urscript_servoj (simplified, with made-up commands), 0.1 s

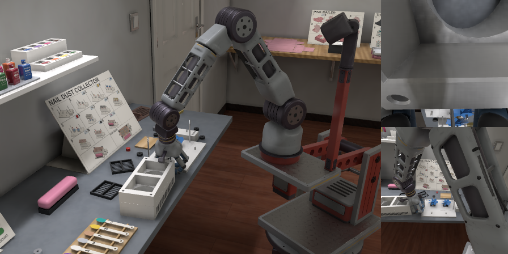R joints 8 30 111 -15 50 52, 771 -119 791, -21 -17 -96, 65 -76 0, 13, tips 18 -14 131, 18 15 131, -18 14 131, -18 -15 130. Torso joints 276. Base. Camera 1489 954 1530, -55 -73 -40, -80 60 0
servoj([0.1476, 0.5267, 1.9450, -0.2675, 0.8729, 0.9152])
rq_move(228)
set_thumb([0.018, -0.014, 0.131])
set_index([0.018, 0.015, 0.131])
set_middle([-0.018, 0.014, 0.131])
set_ring([-0.018, -0.015, 0.130])
set_torso([0.276])
set_base([0.000, 0.000, 0.0000])

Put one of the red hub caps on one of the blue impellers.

servoj([0.1476, 0.5276, 1.9450, -0.2677, 0.8723, 0.9155])
rq_move(226)
set_thumb([0.018, -0.016, 0.131])
set_index([0.018, 0.014, 0.130])
set_middle([-0.018, 0.009, 0.130])
set_ring([-0.018, -0.010, 0.130])
